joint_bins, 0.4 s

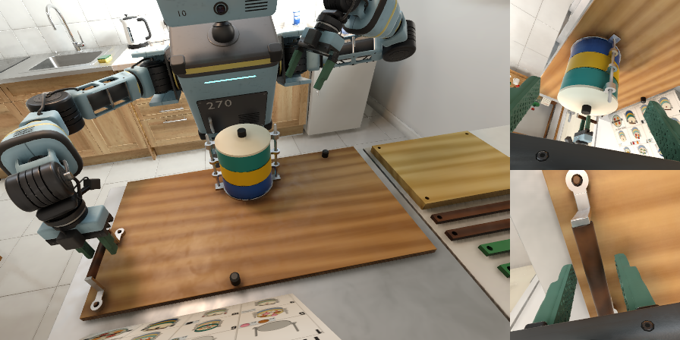R joints 123 45 -97 69 -86 89 -156, 617 -366 933, 0 0 -100, 0 100 0, 42. L joints 133 70 -58 136 124 -83 9, 325 197 1149, 21 -50 -84, 92 39 0, 110. Torso joints 393. Base. Camera 973 -30 1410, -75 8 -66, 16 98 -7

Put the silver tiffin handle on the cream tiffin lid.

128 128 128 128 128 128 128 4 128 128 128 128 128 128 128 254 128 128 128 128
